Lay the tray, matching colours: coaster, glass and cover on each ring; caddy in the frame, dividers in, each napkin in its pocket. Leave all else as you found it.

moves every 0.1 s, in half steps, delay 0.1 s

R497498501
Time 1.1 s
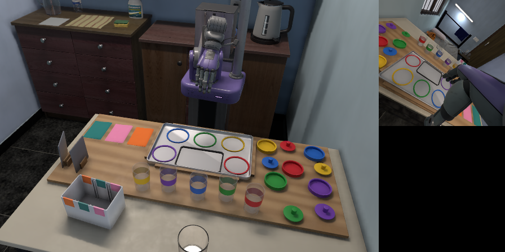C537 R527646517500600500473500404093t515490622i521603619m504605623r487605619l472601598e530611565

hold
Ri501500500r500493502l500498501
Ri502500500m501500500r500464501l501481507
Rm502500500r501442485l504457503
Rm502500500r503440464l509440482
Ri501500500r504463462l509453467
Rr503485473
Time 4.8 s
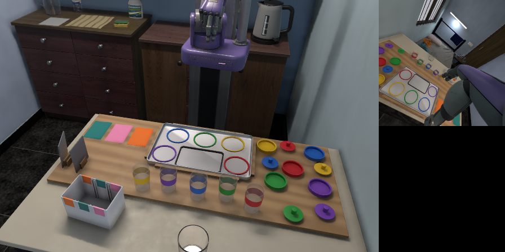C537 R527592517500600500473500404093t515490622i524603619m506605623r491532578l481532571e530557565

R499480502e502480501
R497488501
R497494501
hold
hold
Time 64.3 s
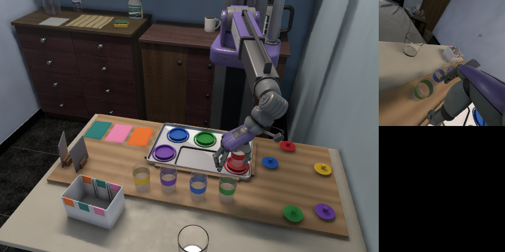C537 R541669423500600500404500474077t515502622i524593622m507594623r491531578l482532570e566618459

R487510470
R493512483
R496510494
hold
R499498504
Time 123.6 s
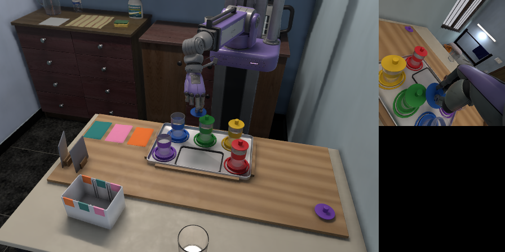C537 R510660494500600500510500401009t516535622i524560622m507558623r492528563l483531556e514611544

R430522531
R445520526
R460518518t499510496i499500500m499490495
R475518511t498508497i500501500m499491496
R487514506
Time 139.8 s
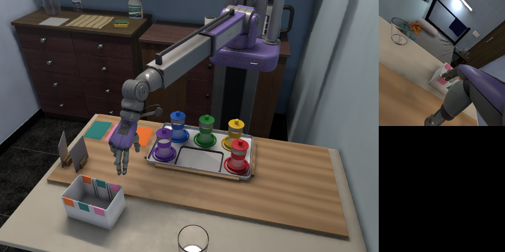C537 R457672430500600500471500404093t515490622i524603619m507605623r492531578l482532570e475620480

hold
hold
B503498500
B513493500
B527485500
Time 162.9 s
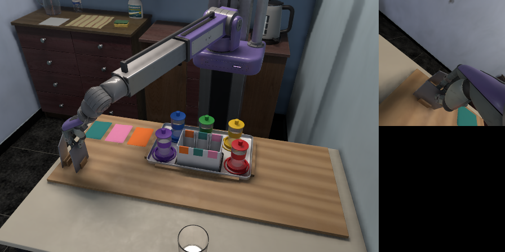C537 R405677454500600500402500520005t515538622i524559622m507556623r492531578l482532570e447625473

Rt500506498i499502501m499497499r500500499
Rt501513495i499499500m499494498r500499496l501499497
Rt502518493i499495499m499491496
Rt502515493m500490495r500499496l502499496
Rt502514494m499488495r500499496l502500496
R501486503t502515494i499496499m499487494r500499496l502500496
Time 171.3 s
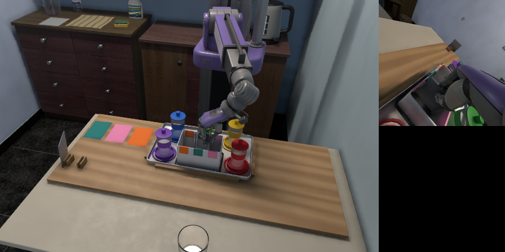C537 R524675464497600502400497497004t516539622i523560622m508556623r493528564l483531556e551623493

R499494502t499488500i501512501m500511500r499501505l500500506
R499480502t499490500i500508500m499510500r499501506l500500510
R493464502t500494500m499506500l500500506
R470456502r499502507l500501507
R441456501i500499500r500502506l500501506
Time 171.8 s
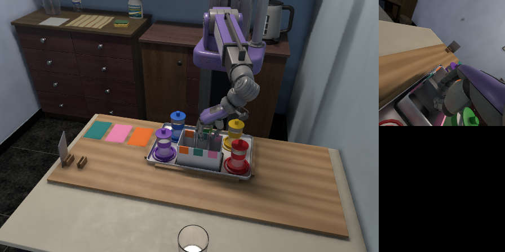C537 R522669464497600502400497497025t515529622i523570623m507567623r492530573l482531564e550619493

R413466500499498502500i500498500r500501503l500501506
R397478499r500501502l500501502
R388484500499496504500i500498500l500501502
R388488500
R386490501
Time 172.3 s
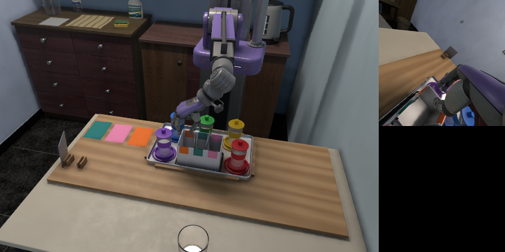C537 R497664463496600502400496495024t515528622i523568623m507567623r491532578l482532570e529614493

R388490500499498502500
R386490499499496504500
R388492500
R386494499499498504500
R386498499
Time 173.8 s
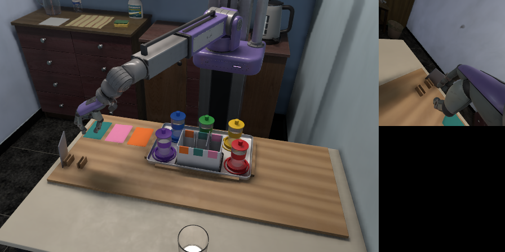C537 R412666461492600500401492488024t515528622i523567623m506567623r491532578l482532570e457617489

R410510499497498503500
R420510500499496504500
R434512501
R447512501
R464510500
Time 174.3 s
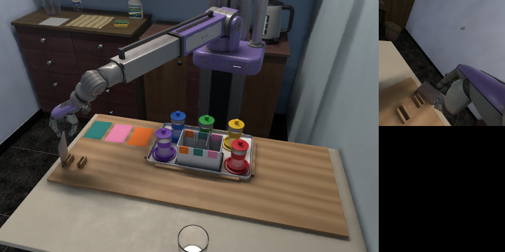C537 R392669461491600499401491486024t515528622i523567623m506567623r491532578l482532570e440620488

R477510500
R489506501
hold
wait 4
R504496501
hold
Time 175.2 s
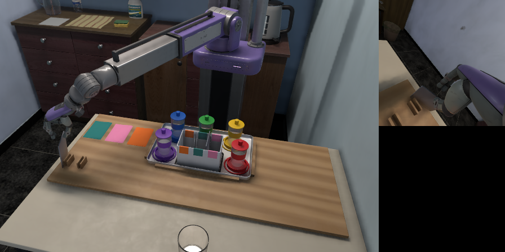C537 R389671461490600499401490486024t515528622i523567623m506567623r491532578l482532570e437622488

hold
R501498503
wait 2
R501512503t500503500i500498500m500497500
R501526503499502497500t500504500i500496500m500495500
R501530503t500504500m500495500
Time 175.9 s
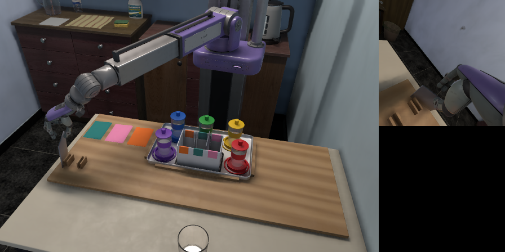C537 R389672461490600499401490486021t515530622i523566623m506565623r491532578l482532570e437624488

R501526503t500504500i500496500m500495500
R501514503t500503500i500496499m500495500
Rt500503500i500496499m500495500
Rt500503500m500495500
Rt500503500m500495500
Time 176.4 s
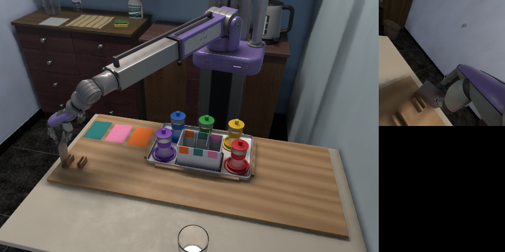C537 R389677461491600499401491487009t515535622i523560622m506557623r491532578l482532570e437627488

Rt500504500i500500501m500495500
Rt500504500m500496500
Rt500499500m500500499
R501498503i500498499m500500499
Ri500496499
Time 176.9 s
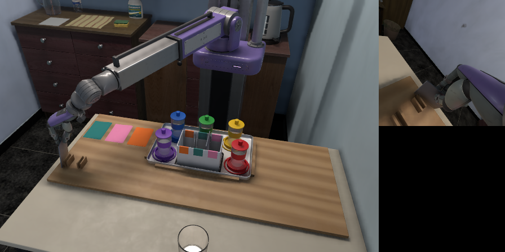C537 R389677461491600499401491487006t515536622i523560622m507554623r491532578l482532570e437627488

Ri500499500
Ri500502501
Ri500501500
Ri500497499
Ri500498500
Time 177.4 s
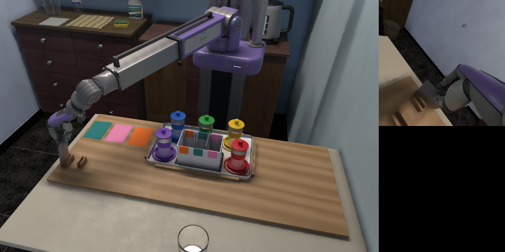C537 R389677461491600499401491487005t515536622i523557622m507554623r491532578l482532570e437627488

Ri500502501
Ri500502501
Ri500499500
Ri500496499
hold
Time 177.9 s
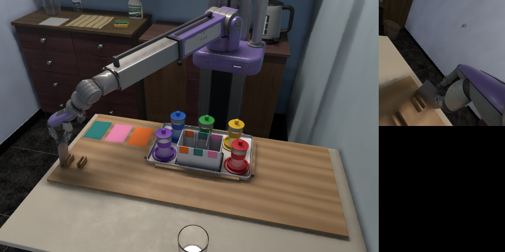C537 R389677461491600499401491487005t515536622i523557622m507554623r491532578l482532570e437627488

Ri500496499
Rt500502500i501500500
Rt501509497i499498499m499496498r500499498l501500499
Rt501516494i498495498m499493496r500499496l501499496
Rt502517493i498492498m499491496
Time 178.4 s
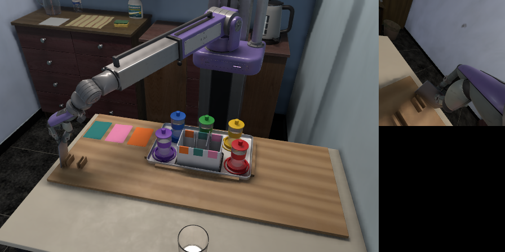C537 R389677461491600499401491487000t515538621i523555621m506553622r492531577l482532568e437627488

Rr500499496l502499496
R501490503r500499496l502500496
R501474503m499492496r500499496l501500496
R506454502t501516493r500499496l501499496
R516436501r500499496l500499496
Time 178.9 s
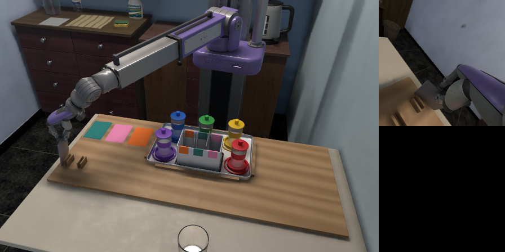C537 R390673461491600499401491487000t515539621i523553621m506552622r492530571l484531562e437623488

R537426504r500499496
R565428507499504497500r500499496l500500498
R588436509497506497500r500500496l500501498
R599444508497508497500
R600448509499508497500r500500496
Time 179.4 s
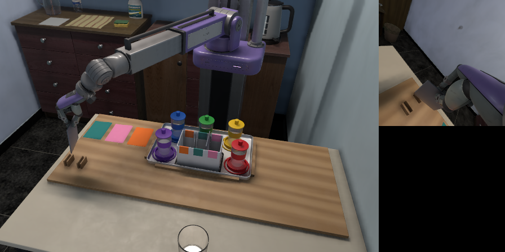C537 R406656462493600497401492491000t515539621i523553621m506552622r492529566l483531557e452609490

R600450509499508497500
R600450509497506497500
R600454509497506497500
R605456508497506497500
R607460509499508497500
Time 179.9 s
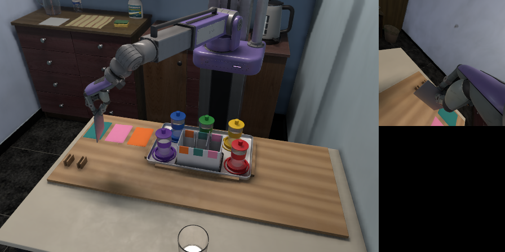C537 R432645464494600495400494497000t515539621i523553621m506552622r492529564l483531556e475599493

R609466510499508496500
R607472509498508495500
R609478510497508497500
R611482510497508497500
R611488510497506497500
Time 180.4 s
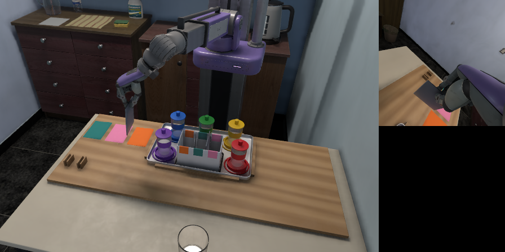C537 R460638465496600493400496504000t515539621i523553621m506552622r492529564l483531556e498593495

R611494508498506495500
R613500509499508496500
R611506508499508497500
R609508510497508497500t501515494
R605510508496508494500
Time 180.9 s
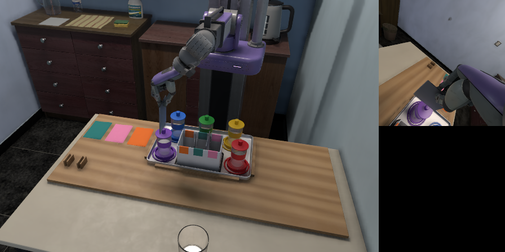C537 R488638467497600491401498510000t515539621i523553621m506552622r492529564l483531556e522593497

R600512509498508495500
R588516507499508497500
R572524506499504497500
R551532505499502497500
R532534505
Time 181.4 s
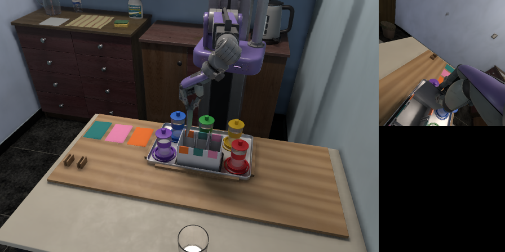C537 R509644469499599489401500515000t515538621i523553621m506552622r492529564l483531556e538598499

R516528503
R508522503
hold
hold
R497498501
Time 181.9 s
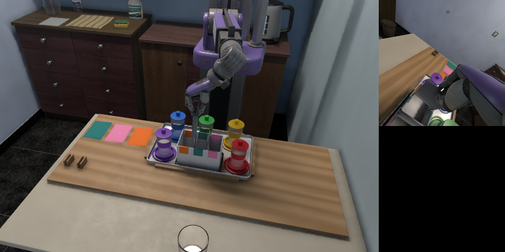C537 R511649469499599489401501515000t515538621i523553621m506552622r492529564l483531556e540601499

hold
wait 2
R497498503
R495498502
hold
hold
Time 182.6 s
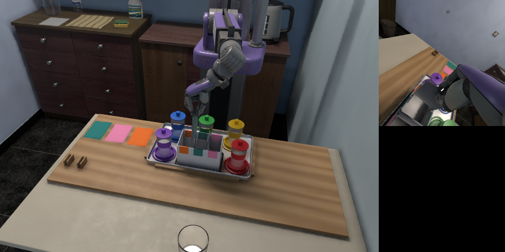C537 R511649469499599489401501515000t515538621i523553621m506552622r492529564l483531556e540601499

hold
R499500502
R499504502
R499508502499498502500t500515494
R499510502
R499510502
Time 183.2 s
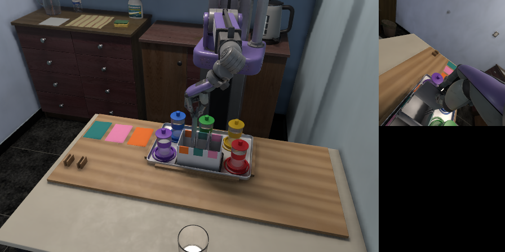C537 R511650469498599489401500515000t514538622i523553621m506552622r492529564l483531556e540603499

R499508504
R499506504503500499500
R498504499507500498500
R496504492510500497500
R497504490510498497500
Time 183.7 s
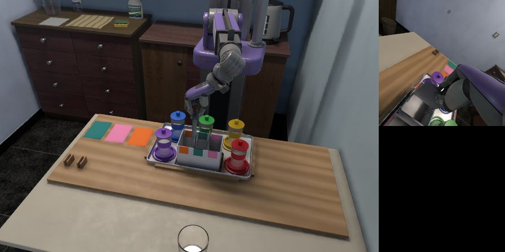C537 R511652468499600493401500515000t514538622i523553621m506553622r492529564l483531556e540604497

R496506492509500499500
R496506492509500499500
R496508492507500498500
R497510497
R497510501
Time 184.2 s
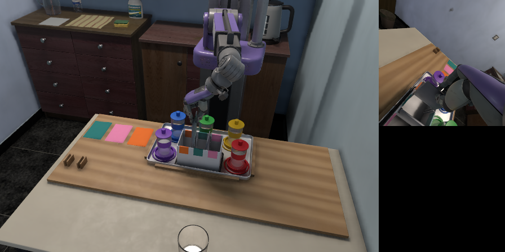C537 R510655466501600499401501514000t514538622i523553621m506552622r492529564l483531556e539606492

R499510502
R499506502
hold
hold
R497518501
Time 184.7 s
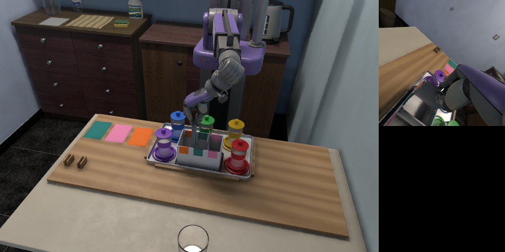C537 R510656466501600499401501514000t514538622i523553621m506552622r492529564l483531556e539607492

R499538502
R499554502
R499558502
R497558501
R499552504
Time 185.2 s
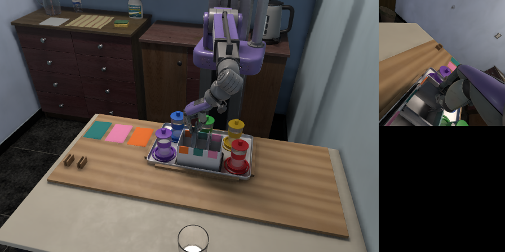C537 R510669466501600499401501514000t514538622i523553621m506552622r492529564l483531556e539617492

R499542502
R499528502
R497514501
hold
R499502502
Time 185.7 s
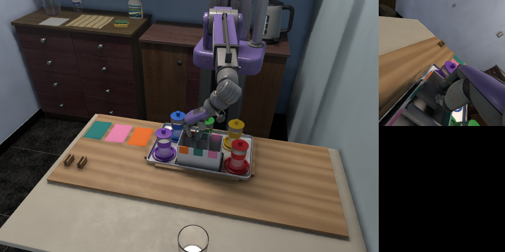C537 R510675466501600499401501514000t514538622i523553621m506552622r492529564l483531556e539623492

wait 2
R499500502t500508497i499497499m500496498r500500499
R499498502t500499500i500499500m500499500r500500501
Ri500501500m500501500r499500500
Rr500500499
Rt500500499i500501501m500501500r500500499
Rt500499500m500501500
R497498501t500495500i500505501m500506500r500500501
R497494501t500492500i500511502m500511500r500500503l500500502
R497478501t500490500i500513501m500513500r499502509l500500509
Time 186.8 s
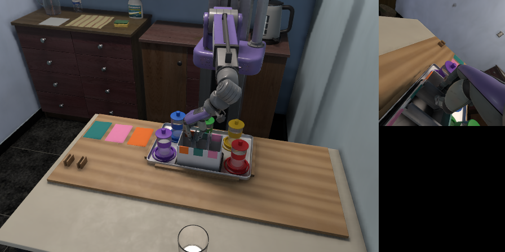C537 R510675466501600499401501514013t514532622i523560622m506560623r492529566l483531557e539622491

R494460504i501511501m500510500l500499508
R474452514499498502500r499501506l500501508
R454452522499492502500t501499500r500501504
R452466524502480501500r500501503l500502505
R462478519500468500500r500501502l500501502
